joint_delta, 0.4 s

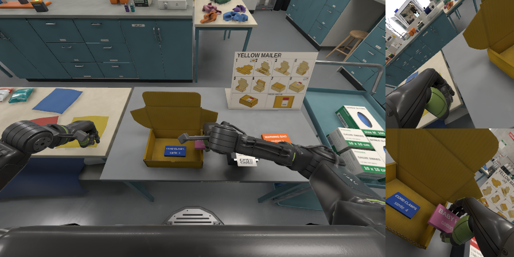R joints 46 29 -71 127 19 -100 76, 394 -56 919, 0 2 -100, 100 1 0, 53, tips 16 16 124, 21 84 125, 4 84 125, -13 84 122, -28 80 109. L joints -19 64 15 126 50 -66 29, 388 379 939, 0 -1 -100, -100 0 0, 0, tips 21 -44 80, 17 -48 124, 6 -43 74, -10 -40 66, -22 -38 60. Torso joints 471. Base. Head 0 54. Camera 95 1 1430, 59 0 -81, 0 -100 0

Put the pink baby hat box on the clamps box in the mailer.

R521308455355454452535485t500512499i500494500m500496500r500498500l500500500 L499500502502500499501500t501499500i500500500m500500500r500500500l500500500 B500500500
